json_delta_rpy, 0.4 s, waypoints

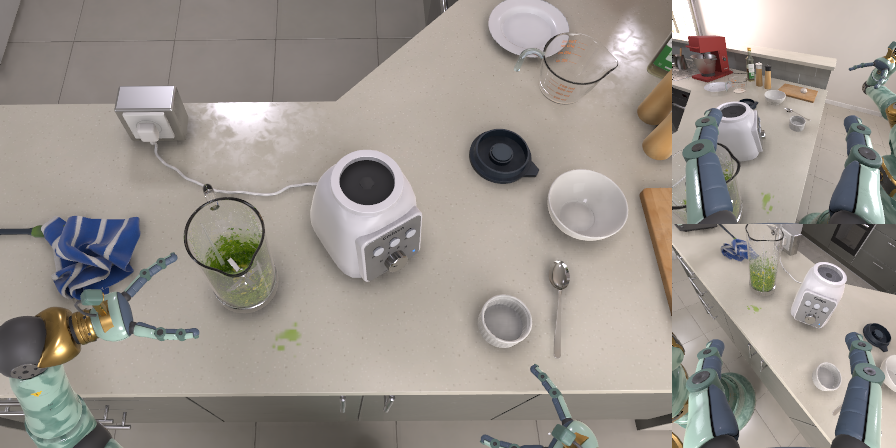R 206 -169 359, 64 58 -50, 75 -62 24, 83, tips 0 -50 96, 0 49 97. L 326 214 412, 36 -93 -7, -93 -36 3, 83, tips 0 50 96, 0 -49 97. Camera 114 29 1041, 43 0 -90, -1 -100 -1

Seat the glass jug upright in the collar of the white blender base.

{"right": {"position": {"x": -0.1, "y": 0.3, "z": -39.9}}, "left": {"position": {"x": -0.2, "y": -0.8, "z": -39.1}, "rotation": {"roll": 0.0, "pitch": -0.1, "yaw": 0.0}}}
